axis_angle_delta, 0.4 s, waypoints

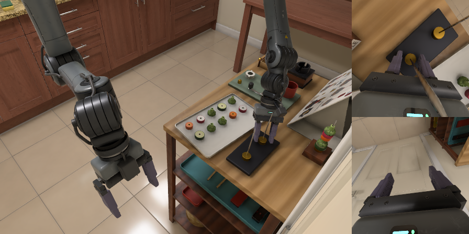R 456 -309 233, 34 0 -94, 0 100 0, 94. L 500 213 39, 26 -33 -91, -78 -63 0, 43. Base. Camera 725 -443 760, -51 49 -71, 69 72 0

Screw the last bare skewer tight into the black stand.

right position: 0.0 -0.1 -0.1; rotation: -0.89 -0.33 -0.33 0.1
left position: 0.0 0.0 0.0; rotation: 0.01 0.00 1.00 46.8
base: 0.0 0.0 0.0
